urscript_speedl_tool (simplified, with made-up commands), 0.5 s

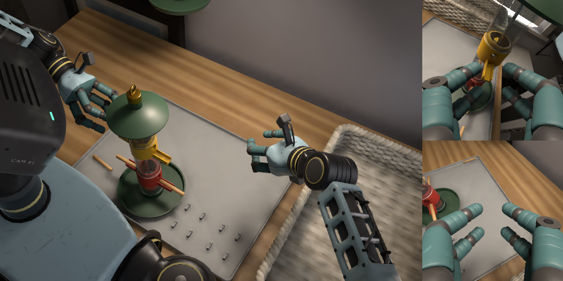R 120 752 532, -40 61 68, 87 1 50, 23, tips 18 -20 131, 19 20 131, -19 19 131, -19 -20 131. L -212 746 597, 71 42 -57, -40 -42 -81, 26, tips 19 21 131, 19 -22 131, -19 -21 131, -19 21 131. Base. Camera 970, 1 81 59, 100 -1 0

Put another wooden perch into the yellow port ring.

right: speedl(in_tool([0.000, -0.001, 0.000, 0.00, 0.00, 0.00]), a=5)
right: rq_move(202)
right: set_thumb([0.000, 0.000, 0.000])
right: set_index([0.000, 0.000, 0.000])
right: set_middle([0.000, 0.000, 0.000])
right: set_ring([0.000, 0.000, 0.000])
left: speedl(in_tool([0.000, -0.119, -0.129, 0.79, 0.17, 0.04]), a=5)
left: rq_move(194)
left: set_thumb([0.000, 0.000, 0.000])
left: set_index([0.000, 0.000, 0.000])
left: set_middle([0.000, 0.000, 0.000])
left: set_ring([0.000, 0.000, 0.000])
set_base([0.000, 0.000, 0.000])
